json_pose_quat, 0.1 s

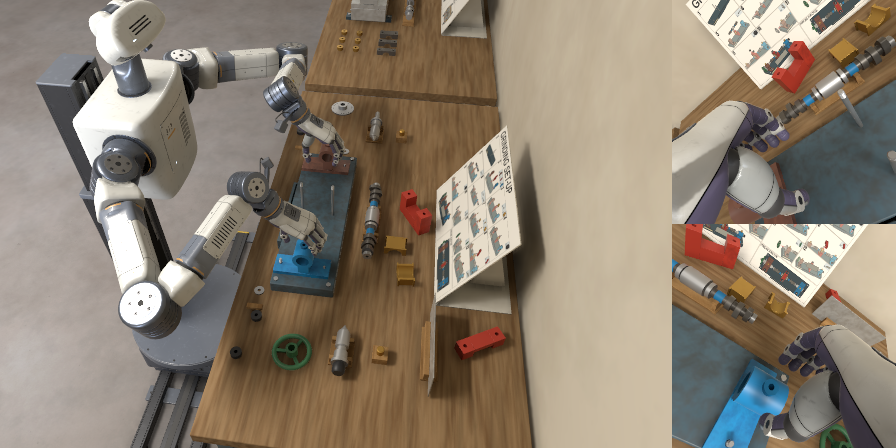R 486 -202 150, -1 8 -100, 100 1 -1, 59, tips 15 10 125, 21 84 125, 4 84 126, -12 84 121, -28 86 109. L 488 94 155, 0 0 -100, -100 0 0, 59, tips 15 -10 125, 21 -84 126, 4 -84 125, -12 -85 121, -28 -87 109. Base. Camera 689 -1043 1145, -9 67 -74, 99 14 0
{"right": {"position": [0.486, -0.202, 0.150], "rotation": [0.032, -0.703, -0.710, -0.027], "gripper": 0.059, "thumb": [0.015, 0.010, 0.125], "index": [0.021, 0.084, 0.125], "middle": [0.004, 0.084, 0.126], "ring": [-0.012, 0.084, 0.121], "little": [-0.028, 0.086, 0.109]}, "left": {"position": [0.488, 0.094, 0.155], "rotation": [0.001, 0.707, -0.707, 0.000], "gripper": 0.059, "thumb": [0.015, -0.010, 0.125], "index": [0.021, -0.084, 0.126], "middle": [0.004, -0.084, 0.125], "ring": [-0.012, -0.085, 0.121], "little": [-0.028, -0.087, 0.109]}, "base": [0.000, 0.000, 0.000]}

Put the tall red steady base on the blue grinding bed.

{"right": {"position": [0.485, -0.202, 0.155], "index": [0.022, 0.084, 0.126], "ring": [-0.013, 0.085, 0.122], "little": [-0.028, 0.087, 0.109]}, "left": {"position": [0.487, 0.094, 0.155], "ring": [-0.013, -0.085, 0.121]}}
